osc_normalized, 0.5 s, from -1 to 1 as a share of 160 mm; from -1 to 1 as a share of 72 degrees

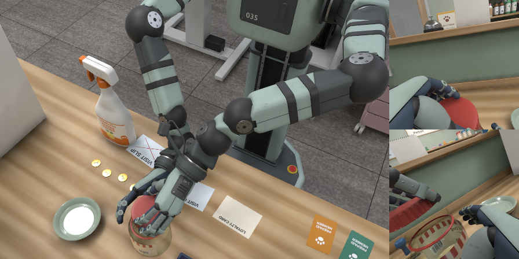R 684 -8 69, 76 61 -22, 63 -77 3, 81, tips 12 -24 95, 18 102 96, 3 103 97, -11 104 94. L 700 2 148, 36 -57 -74, -91 -40 -13, 60, tips 13 0 106, 19 -68 106, 4 -79 106, -11 -79 101. Camera 925 256 803, -54 -32 -78, -51 86 -1

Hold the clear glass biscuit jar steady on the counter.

[0.112, 0.091, -0.086, 0.000, -0.004, -0.002, -1.00, 0.000, 0.000, 0.000, 0.000, 0.000, 0.000, 0.000, 0.000, 0.000, 0.000, 0.000, 0.000, 0.000, -0.003, 0.000, 0.000, 0.000, 0.000, -0.11, 0.011, 0.002, 0.000, -0.006, -0.004, -0.001, 0.000, 0.000, 0.000, 0.000, 0.000, 0.000]
